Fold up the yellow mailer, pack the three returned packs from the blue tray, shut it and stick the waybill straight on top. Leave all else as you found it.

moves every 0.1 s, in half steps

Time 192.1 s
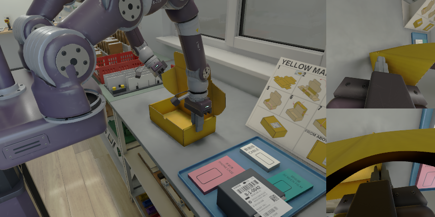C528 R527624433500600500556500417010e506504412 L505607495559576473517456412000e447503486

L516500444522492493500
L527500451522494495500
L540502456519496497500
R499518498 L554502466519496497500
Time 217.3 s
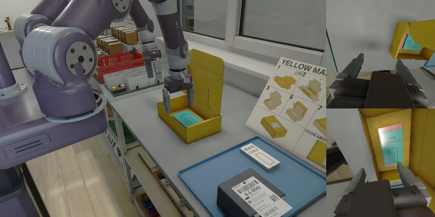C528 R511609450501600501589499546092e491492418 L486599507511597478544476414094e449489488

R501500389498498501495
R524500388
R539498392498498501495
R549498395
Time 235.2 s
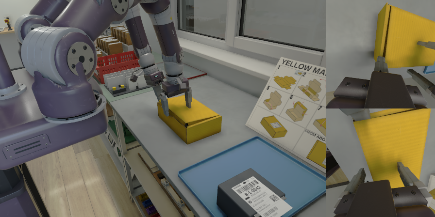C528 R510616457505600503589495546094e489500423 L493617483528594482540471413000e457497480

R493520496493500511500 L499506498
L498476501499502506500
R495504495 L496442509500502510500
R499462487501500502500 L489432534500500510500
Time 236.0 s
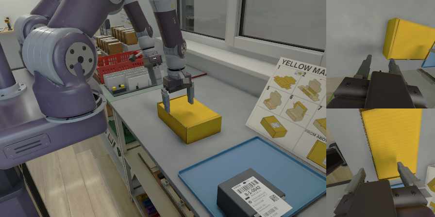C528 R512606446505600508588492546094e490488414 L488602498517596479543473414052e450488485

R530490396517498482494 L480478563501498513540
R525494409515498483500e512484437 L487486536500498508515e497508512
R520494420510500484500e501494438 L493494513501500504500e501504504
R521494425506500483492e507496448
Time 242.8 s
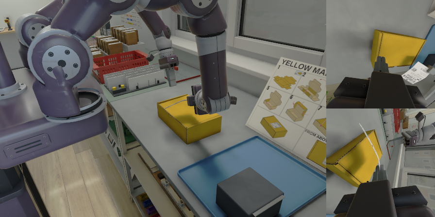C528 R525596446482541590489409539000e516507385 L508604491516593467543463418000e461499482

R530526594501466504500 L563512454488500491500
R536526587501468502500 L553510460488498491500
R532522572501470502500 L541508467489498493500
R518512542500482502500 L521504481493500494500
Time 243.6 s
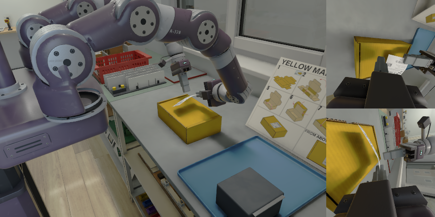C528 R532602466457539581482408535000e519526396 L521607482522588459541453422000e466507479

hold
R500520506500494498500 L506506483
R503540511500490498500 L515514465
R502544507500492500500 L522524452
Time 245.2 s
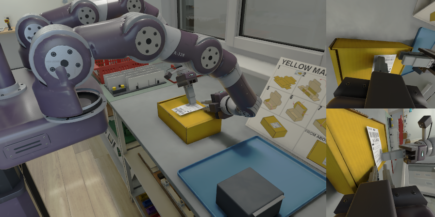C528 R537612460453539579480408534016e522540392 L526617471522588459541453422000e471516474

hold
hold
R510466476500500500504 L496496499
R519436449500500500540 L491488496
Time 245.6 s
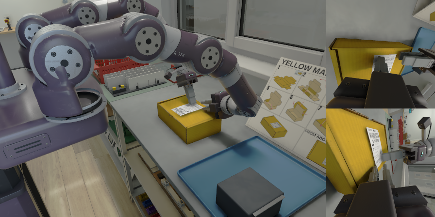C528 R538610458453539579480408534020e522538391 L526617471522588458541453422000e471515474

R514424435500500498537 L465490477
R504428433500500500540 L440496460
R499430436500498500537 L450506469
R497442446 L481512487
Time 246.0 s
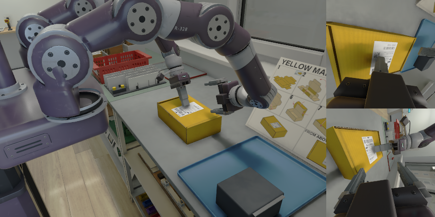C528 R540597446454539579480408534094e525520383 L519616466522588459541453422000e469508472

R498466468 L496504499
L494490499
L467490484
L442496469
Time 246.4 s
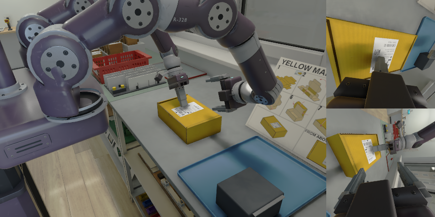C528 R541591441453539579480408534094e525516381 L515616464522588459541453422000e469506472

L452506476
R496496499 L480514491
L496514499
hold
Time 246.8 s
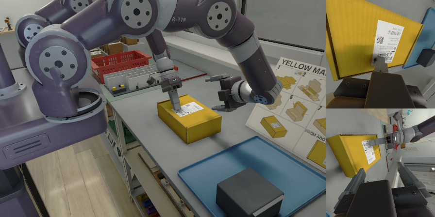C528 R540591440453539579480408534094e525516381 L509617461522588459541453422000e468504471

hold
hold
L498498500
L499488496
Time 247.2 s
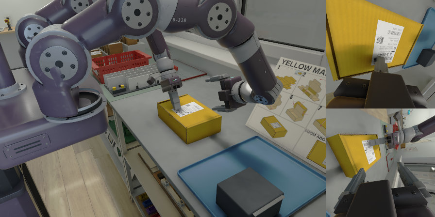C528 R540591440453539579480408534094e525516381 L509617461522588459541453422000e468504471

L510488478
L517494463500500500500
L514506470
L503512488
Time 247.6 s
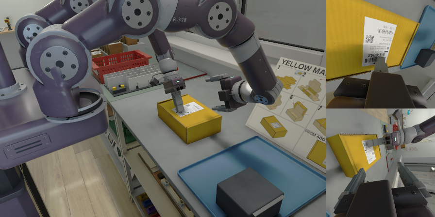C528 R540591440453539579480408534094e525516381 L512617456522589459541454422000e470504467

L498502500
L503490505
L531488518
L554492530
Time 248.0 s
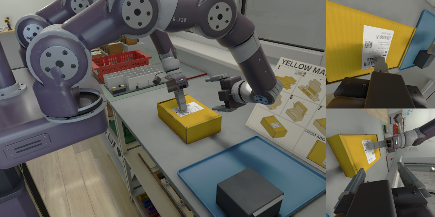C528 R540591440453539579480408534094e525516381 L517616458522588459541453422000e470505468

L540506522
L513514507
L500500500
L501488502
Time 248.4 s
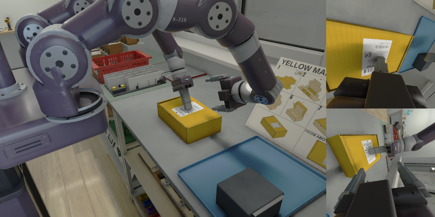C528 R540591440453539579480408534094e525516381 L521617460522588459541453422000e471509468

L531488518
L554494530
L539506524
L512514509
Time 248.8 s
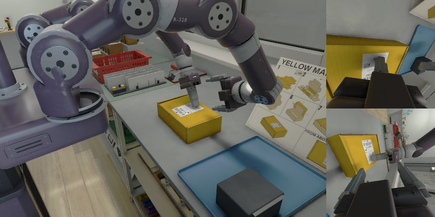C528 R541591440453539579480408534094e525516381 L529617465521588458541453422000e472515469

L500500500
L499490496
L510488478
L517494463
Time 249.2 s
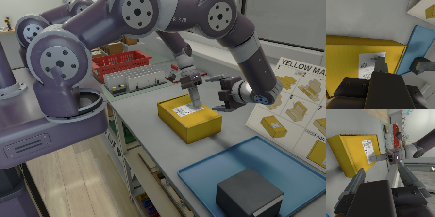C528 R540591441453539579480408534094e525516381 L531616462522588459541453422000e473514468

L514506470
L503514488
L498502500
L490490498
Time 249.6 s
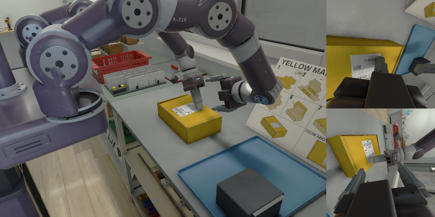C528 R540591440453539579480408534094e525516381 L532617459522588459541453422000e474516466

L465490483
L441496471
L452506476
L480512491
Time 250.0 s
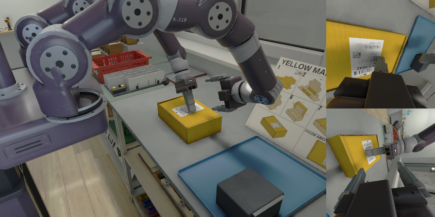C528 R540591440453539579480408534094e525516381 L524617454522588459541453422000e473509464

L494504499
L492490498
L465490485
L441494471
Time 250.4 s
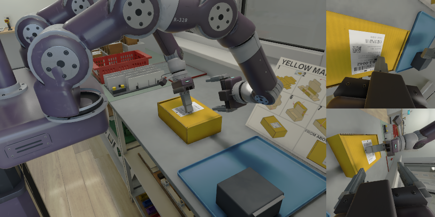C528 R541591441453539579480408534094e525516381 L519616452522588459541453422000e472507464

L452506476
L480514491
L496504499
L497484503
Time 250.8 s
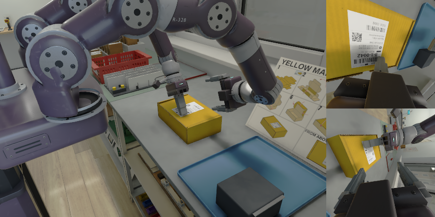C528 R540591440453539579480408534094e525516381 L515617450522588459541453422000e471505463

L489454520503500503500
L475428541507500504500
L460440568509500504500
L447466590509500506500
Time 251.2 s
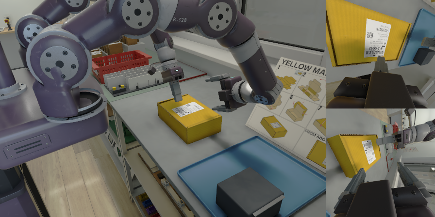C528 R540591440453539579480408534094e525516381 L509606461520591463542458420000e466494466

L444482601511500507500
L443486603511500507531
L443484603511500507500
L442484601511500507540
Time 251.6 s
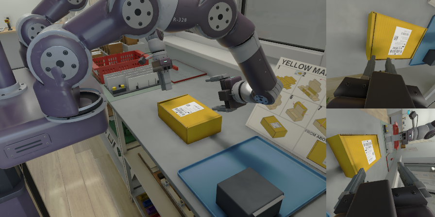C528 R540591440453539579480408534094e525516381 L498602483516594470544465417042e458490477

L442484599511500507532
L444486599511500507540
L448486592511500507531
L455488580511500507500
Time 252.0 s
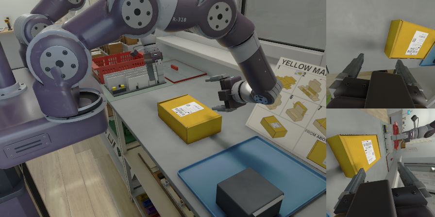C528 R540591441453539579480408534094e525516381 L487600503513596476545473415094e450489486

L472492547509500504500
L487496517
hold
hold
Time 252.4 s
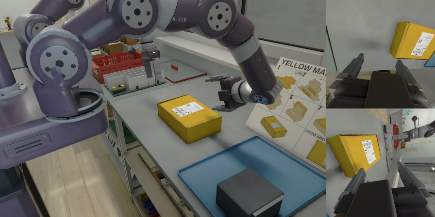C528 R540591440453539579480408534094e525516381 L484599507511597479545476414094e448488488

hold
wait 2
R497498497
hold
hold
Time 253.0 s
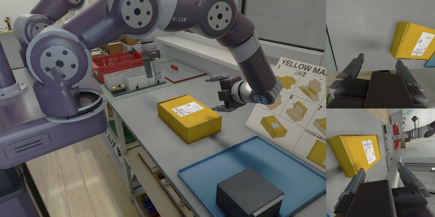C528 R540591440453539579480408534094e525516381 L485599507511597479545476414094e448488488

hold
hold
hold
hold
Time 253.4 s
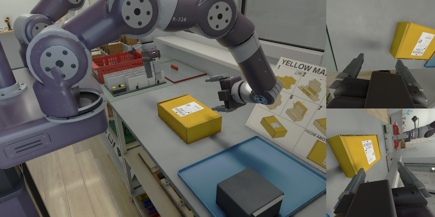C528 R540591440453539579480408534094e525516381 L485599507511597479546476414094e448488488

hold
hold
hold
hold
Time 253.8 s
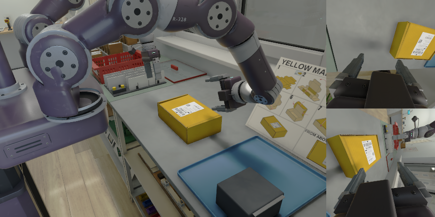C528 R540591440453539579480408534094e525516381 L485599507511597479546476414094e448488488

done
